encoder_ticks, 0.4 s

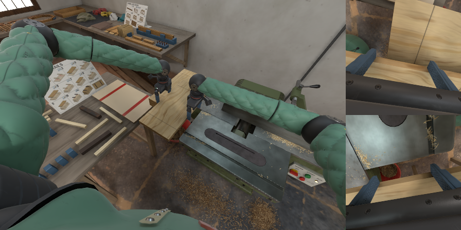R joints 66 22 -83 97 67 -92 3, 725 60 943, -1 -3 -100, -94 33 0, 109. L joints 95 44 -120 96 89 -63 -57, 803 277 945, 1 1 -100, 94 -33 0, 110. Torso joints 824. Base. Head 16 49. Camera 143 26 1579, 63 18 -76, 27 -96 0
2797,2294,1108,3154,2813,1000,2087,109,3126,2549,682,3145,3060,1331,1394,110,824,0,0,2048,2229,2603

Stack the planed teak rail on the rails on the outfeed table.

2828,2192,1123,2945,2822,1035,1986,110,3093,2499,721,2956,3141,1313,1238,110,825,0,0,2048,2227,2602
